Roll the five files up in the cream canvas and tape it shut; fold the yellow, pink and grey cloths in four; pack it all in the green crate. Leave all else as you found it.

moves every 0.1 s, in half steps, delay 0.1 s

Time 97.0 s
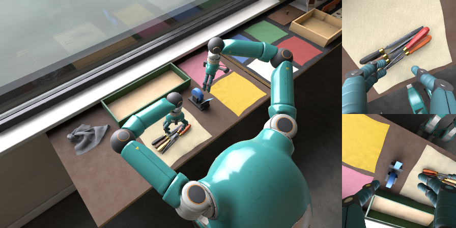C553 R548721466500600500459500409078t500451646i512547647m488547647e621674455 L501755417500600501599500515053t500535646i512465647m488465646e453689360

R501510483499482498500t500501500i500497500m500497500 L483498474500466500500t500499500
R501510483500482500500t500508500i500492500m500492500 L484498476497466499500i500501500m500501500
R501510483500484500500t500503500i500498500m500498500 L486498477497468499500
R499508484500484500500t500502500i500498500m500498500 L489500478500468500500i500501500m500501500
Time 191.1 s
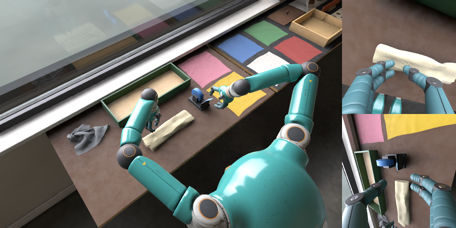C553 R555737453465583544551556435048t500466646i512532647m488532647e648681440 L474752421500600500561500579017t500517645i512483647m488483647e460693347

R507512517506500504500t500502500i500499500m500499500 L509500501502522499500t500499500i500501500m500501500
R505514515503500503500t500507498i500495499m500495499 L507500502502522499500t500494498i500505498m500505498
R502514514503500503500t500504500i500497500m500497500 L506500500500520500500t500498500i500503500m500503500
R502512514505500503500t500505500i500495500m500495500 L506500500500518500500t500498501i500504501m500504501
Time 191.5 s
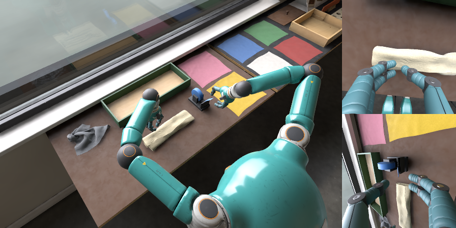C553 R557740456463580547550560437038t500472645i512527646m488527646e651682439 L476752421500600500574500568007t500511644i512487646m488488646e460693347

R500510513503500503500t500501500i500499500m500499500 L505500503500514500500
R499506509t500507498i500494499m500494499 L503500501500508500500t500497499i500502499m500502499
Rt500501500i500498500m500498500 Lt500499500i500501500m500501500
Rt500503500i500497500m500497500
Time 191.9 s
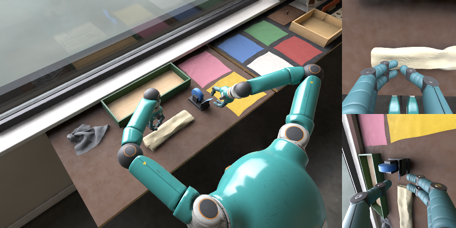C553 R557742459461579548549562439029t500477644i512523646m488523646e652683439 L477752421500600500579500561003t500510645i512490646m488490646e460694347

Rt500498501i500501501m500501501 L500500500500500500500t500501501
hold
R500504500t500499500i500500501m500500501
R497508503i500499500m500499500
R496512508t500501500i500498499m500498499
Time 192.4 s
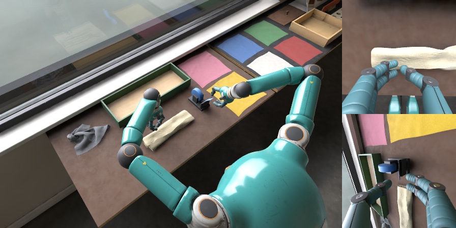C553 R557743458461579548549562439029t500476645i512523647m488523647e652684439 L477752421500600500579500561004t500511646i512490647m488490647e460694347

R495514510t500505499i500496498m500495498
R493516511t500500501i500499500m500499500
R493516511t500503499i500496499m500496499
R493514511t500501501i500499501m500499501
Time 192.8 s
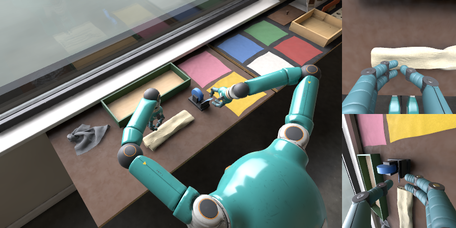C553 R555746461461579548549562438025t500478645i512520646m488520646e651685440 L477752421500600500579500561004t500511646i512490647m488490647e460694347

R495512510t500504499i500498500m500498500
R496510508t500509498i500495499m500494499
R496510506t500501500i500499500m500499500
R495508504t500504499i500496499m500496499
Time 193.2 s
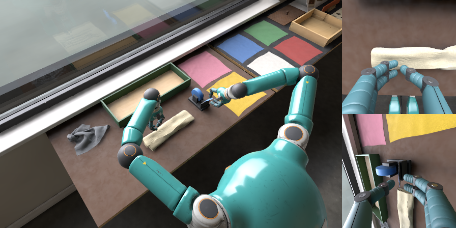C553 R554748463461579548549562439015t500484644i512517646m488516646e649686441 L477752421500600500579500561004t500511646i512490647m488490647e460694347

Rt500498502i500500501m500500501
R498502501t500501500i500499500m500499500
Rt500498501i500500501m500501501
hold
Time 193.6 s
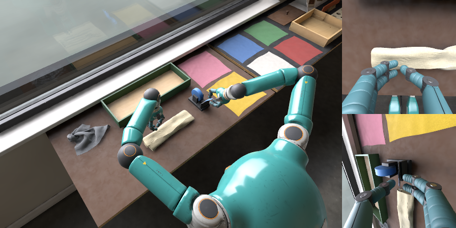C553 R553749463461579548549562439014t500484645i512516646m488515646e649687441 L477752421500600500579500561004t500511646i512490647m488490647e460694347

hold
Rt500501500m500499500
Rt500505499i500497499m500496499
Rt500501500i500498500m500498500
Rt500504499i500495499m500496499
Rt500499500i500500501m500500501
Rt500504499i500498499m500497499
